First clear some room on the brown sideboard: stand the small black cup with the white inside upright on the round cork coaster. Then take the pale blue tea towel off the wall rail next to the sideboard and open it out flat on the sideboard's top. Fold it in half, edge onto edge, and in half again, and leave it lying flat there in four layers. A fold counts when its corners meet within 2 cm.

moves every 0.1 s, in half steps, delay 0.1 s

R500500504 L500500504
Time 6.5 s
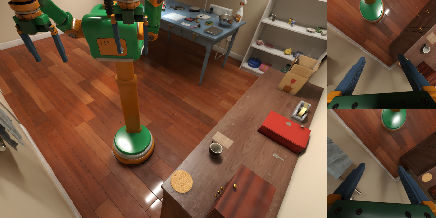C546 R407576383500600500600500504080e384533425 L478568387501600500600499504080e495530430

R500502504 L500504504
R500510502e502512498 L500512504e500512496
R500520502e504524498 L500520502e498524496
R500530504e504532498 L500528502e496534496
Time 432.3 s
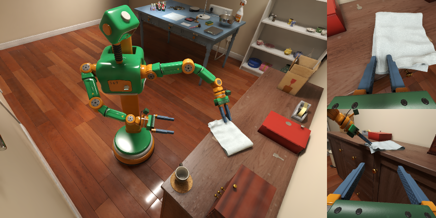C546 R525676391599510496496500400080e418659410 L606682405531561427409496458025e543622458

L498500504
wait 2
L497496502
L498490501
L499484503500498500500
L498478504500498500503
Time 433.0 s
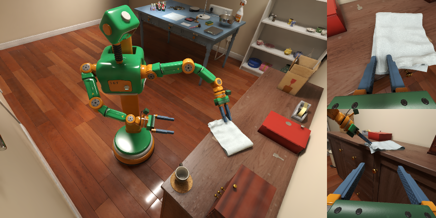C546 R525676391599510496496500400080e418659410 L607681405531561427409496458025e542622458

L495474503
L491474504499500498511
L481474503498500497500
L472474504497500495516
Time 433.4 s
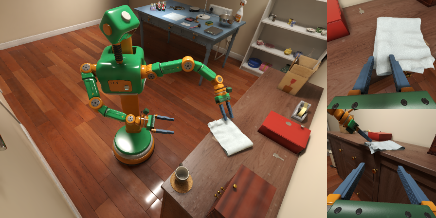C546 R525676391599510496496500400080e418659410 L606676405532561428410496457039e541618458

L464474507496500493500
L459476508494500492512
L456480510493498493500
L457486512491496494509
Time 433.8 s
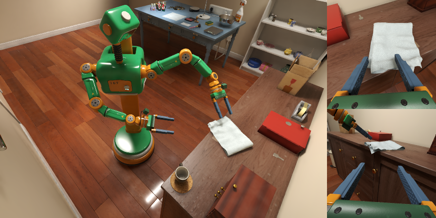C546 R525676391599510496496500400080e418659410 L600670406536557426410500456067e536608464

L458490513489494495500
L458494513489492495504
L466498510492494496500
L474500508494498499500
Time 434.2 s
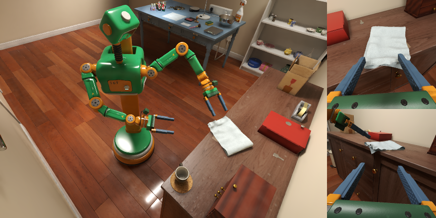C546 R525676391599510496496500400080e418659410 L591668409542549424412501452080e532606478

L485500503e497512521
L493500500500500500500e500508507
hold
hold
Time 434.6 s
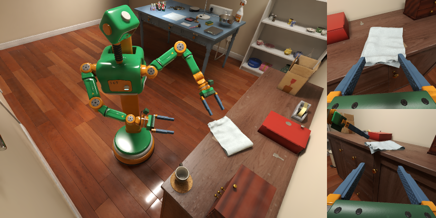C546 R525676391599510496496500400080e418659410 L588667410544547423413500451080e530609484

hold
hold
L505500489500502500500
L513500477503504501500
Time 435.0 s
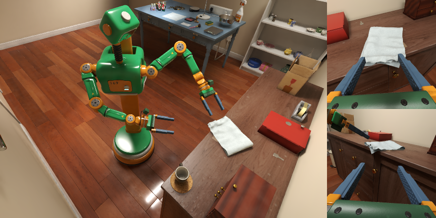C546 R525676391599510496496500400080e418659410 L588667409544547423413500451080e530609484

L521500462504508502500
L526500449504510502500
L527502443504512502500
L527502443503512501500
